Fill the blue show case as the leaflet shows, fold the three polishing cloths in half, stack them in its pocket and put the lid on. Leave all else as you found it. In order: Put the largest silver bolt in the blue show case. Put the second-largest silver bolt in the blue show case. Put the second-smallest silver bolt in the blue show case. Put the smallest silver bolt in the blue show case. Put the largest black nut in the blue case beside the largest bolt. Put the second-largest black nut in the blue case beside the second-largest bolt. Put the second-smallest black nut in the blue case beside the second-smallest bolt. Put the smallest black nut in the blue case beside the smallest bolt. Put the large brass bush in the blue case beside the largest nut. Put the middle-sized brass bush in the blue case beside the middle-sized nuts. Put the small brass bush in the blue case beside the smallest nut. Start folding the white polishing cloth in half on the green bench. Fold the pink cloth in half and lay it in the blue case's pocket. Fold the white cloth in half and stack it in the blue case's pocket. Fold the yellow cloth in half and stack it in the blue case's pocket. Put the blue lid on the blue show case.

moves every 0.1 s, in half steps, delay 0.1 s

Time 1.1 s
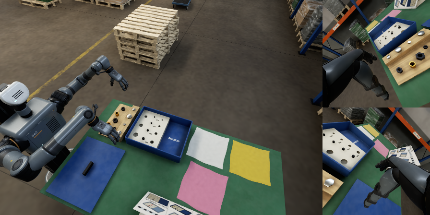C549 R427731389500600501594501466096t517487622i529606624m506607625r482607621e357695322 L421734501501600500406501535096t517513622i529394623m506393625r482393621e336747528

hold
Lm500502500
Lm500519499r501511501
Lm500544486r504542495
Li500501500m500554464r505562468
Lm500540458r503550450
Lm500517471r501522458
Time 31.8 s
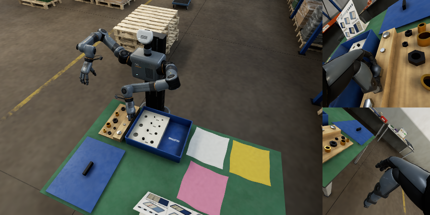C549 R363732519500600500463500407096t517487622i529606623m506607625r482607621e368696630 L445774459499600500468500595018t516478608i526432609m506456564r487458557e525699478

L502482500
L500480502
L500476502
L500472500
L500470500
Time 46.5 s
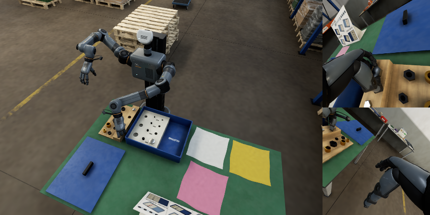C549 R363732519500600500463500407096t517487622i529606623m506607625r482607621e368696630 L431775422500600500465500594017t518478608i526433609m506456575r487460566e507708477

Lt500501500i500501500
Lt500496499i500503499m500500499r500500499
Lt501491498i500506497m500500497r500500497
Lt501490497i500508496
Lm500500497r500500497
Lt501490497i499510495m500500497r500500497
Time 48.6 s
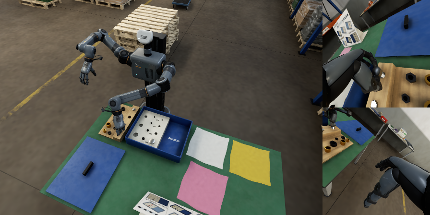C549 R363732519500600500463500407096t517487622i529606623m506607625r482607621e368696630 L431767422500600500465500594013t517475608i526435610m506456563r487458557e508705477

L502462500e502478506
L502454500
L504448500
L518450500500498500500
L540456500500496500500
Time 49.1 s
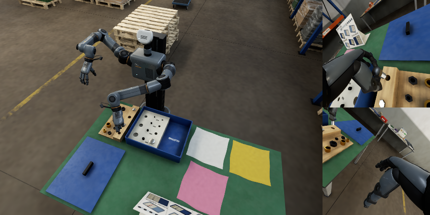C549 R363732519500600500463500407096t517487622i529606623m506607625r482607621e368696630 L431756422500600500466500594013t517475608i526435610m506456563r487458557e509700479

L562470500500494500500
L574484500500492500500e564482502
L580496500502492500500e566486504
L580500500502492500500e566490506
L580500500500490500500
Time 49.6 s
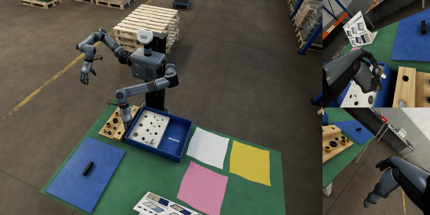C549 R363732519500600500463500407096t517487622i529606623m506607625r482607621e368696630 L448749421499600500460500592013t517475608i526435610m506456563r487458557e524695479

L580498500500490500500
L580500500502492498500
L580500500502492498500
L580500500500492500500
L580500500500492500500e558496524
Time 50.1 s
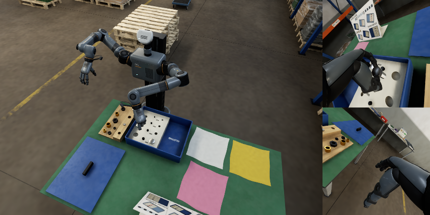C549 R363732519500600500463500407096t517487622i529606623m506607625r482607621e368696630 L470749421500600500453500588013t517475608i526435610m506456563r487458557e542694483

L580500500500490500500
L576498502500490498500
L570504502502492498500
L562512500502494500500
L548524500500496500500
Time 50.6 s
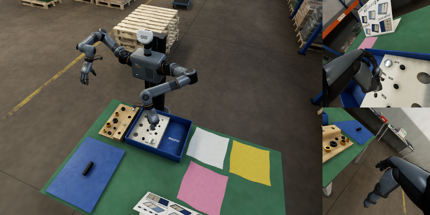C549 R363732519500600500463500407096t517487622i529606623m506607625r482607621e368696630 L491750421500600500445500584013t517475608i526435610m506456563r487458557e557695489

L526534500
L510538500
L502532500
L500526500500498500500
L500518500
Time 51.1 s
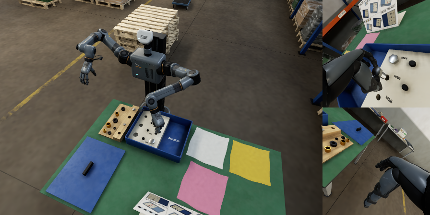C549 R363732519500600500463500407096t517487622i529606623m506607625r482607621e368696630 L499759421500600500444500583013t517475608i526435610m506456563r487458557e562698491

L502510500e498496500
hold
L498498502t503492497i499512494m500499500r500499500
hold
hold
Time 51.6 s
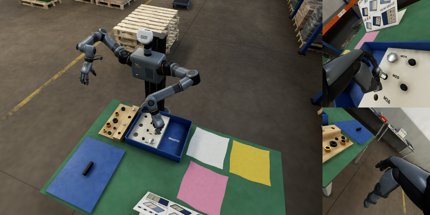C549 R363732519500600500463500407096t517487622i529606623m506607625r482607621e368696630 L498762421500600500443500582014t517475608i526435610m506456563r487458557e561698491

hold
L500500502
L498500502
L498502502
L500504500
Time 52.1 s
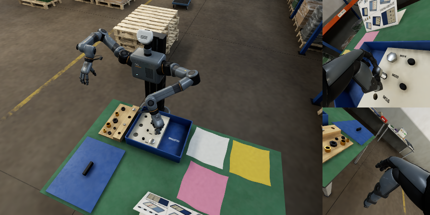C549 R363732519500600500463500407096t517487622i529606623m506607625r482607621e368696630 L498762421500600500443500582014t518475608i526435609m506455563r486457557e561698491

L500506500
L500504500
L500504502
L500504502
L500504500
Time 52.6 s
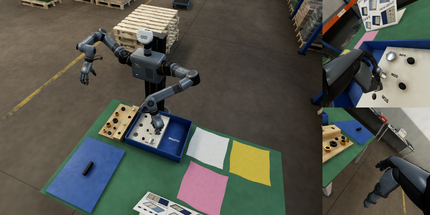C549 R363732519500600500463500407096t517487622i529606623m506607625r482607621e368696630 L498764422500600500443500582014t518475608i526435609m506455563r486457557e561699490

L500504500
L500504500
L500506500
L500508500
L500510502
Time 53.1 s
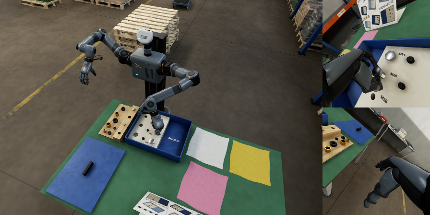C549 R363732519500600500463500407096t517487622i529606623m506607625r482607621e368696630 L498765421500600500443500582014t518475608i526435609m506455563r486457557e561699490

L500510502
L500510500
L500510500
L500510500
L500510500
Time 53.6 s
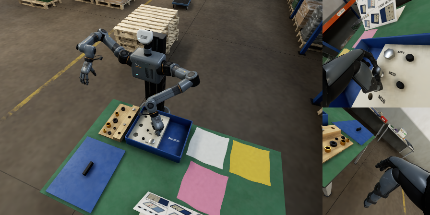C549 R363732519500600500463500407096t517487622i529606623m506607625r482607621e368696630 L498769421500600500443500582014t518475608i526435609m506455563r486457557e561700489

L500508500
L500508502
L500508502
L500506500
L500504500
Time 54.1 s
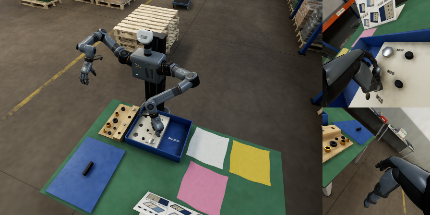C549 R363732519500600500463500407096t517487622i529606623m506607625r482607621e368696630 L498771422500600500443500582014t518475608i526435609m506455563r486457557e560701489

L500504500
L500504500
L502504500
hold
hold
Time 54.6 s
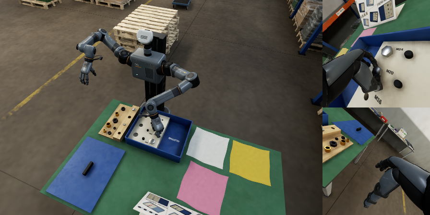C549 R363732519500600500463500407096t517487622i529606623m506607625r482607621e368696630 L498773421500600500443500582014t518475608i526435609m506455563r486457557e560702489

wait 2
L500502500t500496499i499506498
Lt499500500i500501500
Lt500501500i500499500
Lt500502500i500498500
Lt500503500i500498500
L500500500t500503500i500497500
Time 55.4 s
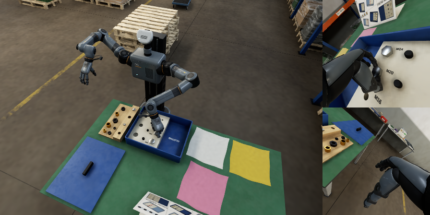C549 R363732519500600500463500407096t517487622i529606623m506607625r482607621e368696630 L498773421500600500443500582017t518477608i526433610m506455563r486457557e560702489

Lt500505499i500494499m500501504r500501504
Lt500503499m500500506r500502506
Lt500500499i500497500m500500506r500502507
Lt500499500m500500506r500501505
Lt500499500m500501505r500500504
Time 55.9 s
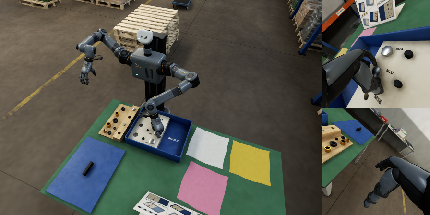C549 R363732519500600500463500407096t517487622i529606623m506607625r482607621e368696630 L498773421500600500443500582024t518481607i526427609m506456570r487460564e560702489

Li500501500m500501504r500500502
Lm500500502
hold
hold
L500490500
L500480500
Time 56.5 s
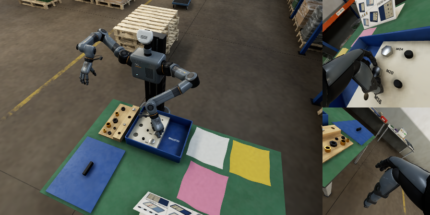C549 R363732519500600500463500407096t517487622i529606623m506607625r482607621e368696630 L498773421500600500443500582022t518480607i526428609m506456575r487460566e560702489

L500472502
L500464502
L498456502
L494450506500502500500e500480508
L484456522500504500500e498478508
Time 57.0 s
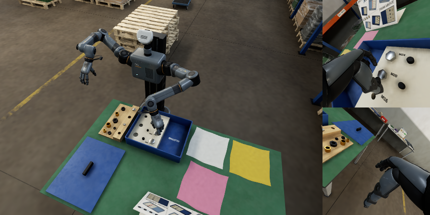C549 R363732519500600500463500407096t517487622i529606623m506607625r482607621e368696630 L498763422499600500443500582022t518480607i526428609m506456575r487460566e561700490

L470464538500504500500
L458480552500506500500
L452494560500508498500
L450500564502508500500
L448500564502508500500
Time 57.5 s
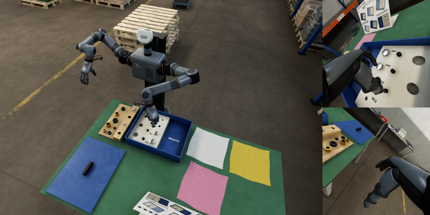C549 R363732519500600500463500407096t517487622i529606623m506607625r482607621e368696630 L488757435500600499448501586022t518480607i526428609m506456575r487460566e560696491

L450500564502508500500
L448500564502508500500e472486490
L448500564500508500500e468482490
L450500564500508500500
L450500564502508500500
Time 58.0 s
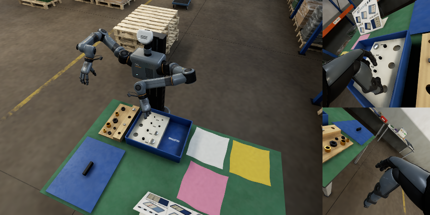C549 R363732519500600500463500407096t517487622i529606623m506607625r482607621e368696630 L474757453500600499455501589022t518480607i526428609m506456575r487460566e553693488

L450502564502508500500
L450500562500508500500
L450500562500508500500
L454504558502508500500e448486492
L458510550502508500500
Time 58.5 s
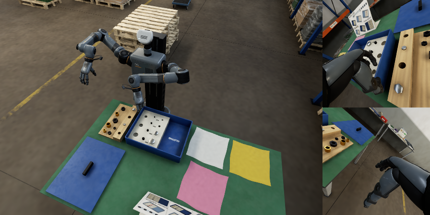C549 R363732519500600500463500407096t517487622i529606623m506607625r482607621e368696630 L460757470500600499462501593022t518480607i526428609m506456575r487460566e541691484

L468522536
L478534524500502500500
L486536512
L490532504
L494526502
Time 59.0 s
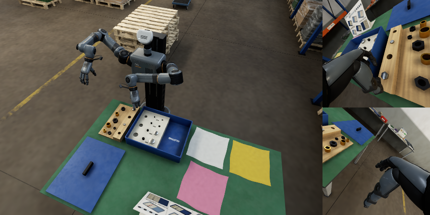C549 R363732519500600500463500407096t517487622i529606623m506607625r482607621e368696630 L453764478500600500465500594022t518480607i526428609m506456575r487460566e530691481

L498518502
L500508500
L500502500
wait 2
L498504498
L498510498
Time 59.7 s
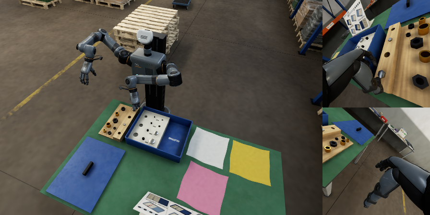C549 R363732519500600500463500407096t517487622i529606623m506607625r482607621e368696630 L452768478500600500465500594022t518480607i526428609m506456575r487460566e528693480

L500514498
L500516498
L500516498
L500516500
L500514500
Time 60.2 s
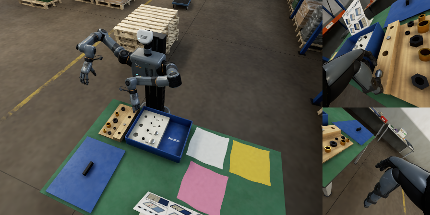C549 R363732519500600500463500407096t517487622i529606623m506607625r482607621e368696630 L452771477500600500465500594022t518480607i526428609m506456575r487460566e527695479

L500514500
L500510500
L502508500
hold
hold
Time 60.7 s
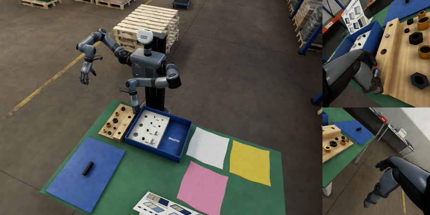C549 R363732519500600500463500407096t517487622i529606623m506607625r482607621e368696630 L452775477500600500465500594022t518480607i526428609m506456575r487460566e526697479

hold
Lt500495500i500505500
hold
Li500505500
Lt500498500i500505500
Lt500498500i500505500
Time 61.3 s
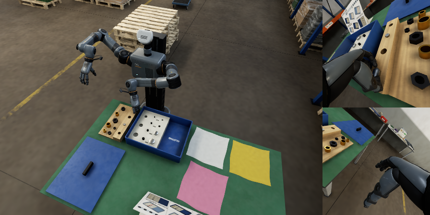C549 R363732519500600500463500407096t517487622i529606623m506607625r482607621e368696630 L452775477500600500465500594016t518476607i526433609m506456575r487460566e526697479

Lt500498500i500505500
Lt500502500i500505500
Lt500499500i500501500
Lt500495499i500503498m500500498r500500499
Lt501491497i500506496m500500497r500500497
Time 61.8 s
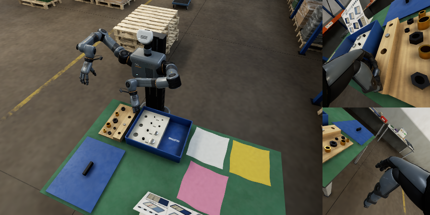C549 R363732519500600500463500407096t517487622i529606623m506607625r482607621e368696630 L452775477500600500465500594012t518476608i525438609m506456575r487460566e526697479

Lt501491497i500507496m500500497
L500500500t501491497i499509496m500500497r500500497
Lm500500497r500500497
Lm500500497r500500497
Lm500500497r500500497
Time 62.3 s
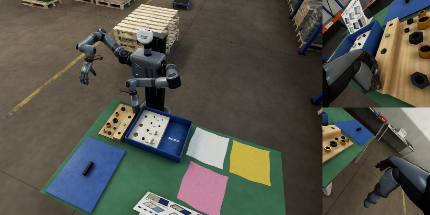C549 R363732519500600500463500407096t517487622i529606623m506607625r482607621e368696630 L452775477500600500465500594009t517472607i525438609m506456570r487460562e526697479

L500500500
L500496500i499510495m500500497r500499497
L500492500
L500488500m500500497e504488504
L500484500m500499498r500499499e504488504
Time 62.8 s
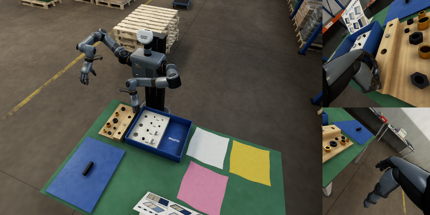C549 R363732519500600500463500407096t517487622i529606623m506607625r482607621e368696630 L452774477500600500465500594009t517472607i525438609m506456566r487459558e526697479

L500480500e506488504
L500478500
L500476500
L500474500
L500472500
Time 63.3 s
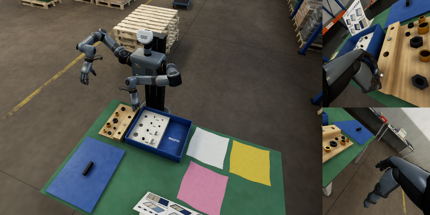C549 R363732519500600500463500407096t517487622i529606623m506607625r482607621e368696630 L452769477500600500465500594010t517472607i525438609m506455564r487458557e528693480

L500466500
L500462500
L502456498
L502450498502500500500
L514450490502498500500
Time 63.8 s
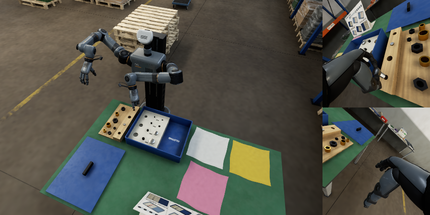C549 R363732519500600500463500407096t517487622i529606623m506607625r482607621e368696630 L452759477500600500465500594010t517472607i525438609m506455564r487458557e530690482

L532456476500494500500e540482516
L548470464500492500500e552490518
L558486458500490500500
L562496454500488500500
L564500452500488500500
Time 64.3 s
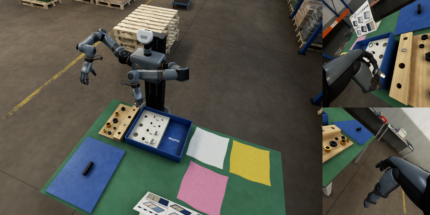C549 R363732519500600500463500407096t517487622i529606623m506607625r482607621e368696630 L462749470500600500460499592010t517472607i525438609m506455564r487458557e542687486

L564502452500488500500
L564502452500488498500
L562500452498488498500
L562500454498488500500e544508524
L564500454500490500500e542506526
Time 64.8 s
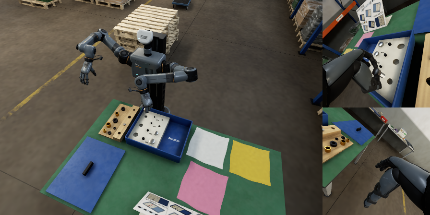C549 R363732519500600500463500407096t517487622i529606623m506607625r482607621e368696630 L479750456500600500449499586010t517472607i525438609m506455564r487458557e557692491

L564498452500490500500
L562500454500488500500
L560502454498488500500
L554508458498490498500
L546516466500492498500
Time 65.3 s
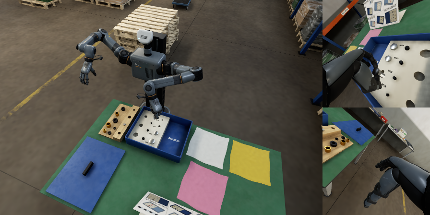C549 R363732519500600500463500407096t517487622i529606623m506607625r482607621e368696630 L497750443499600501440499580010t517472607i525438609m506455564r487458557e567695497

L534526476500494500500
L518534486498496500500
L508538496
L502534500
L498526500
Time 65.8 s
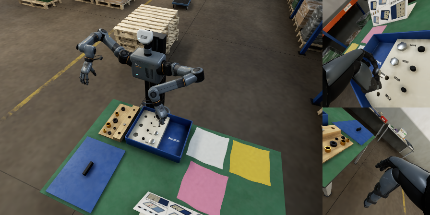C549 R363732519500600500463500407096t517487622i529606623m506607625r482607621e368696630 L504758437500600500437500577010t517472607i525438609m506455564r487458557e570698498

L498518502
L500510502
hold
L500500500
hold
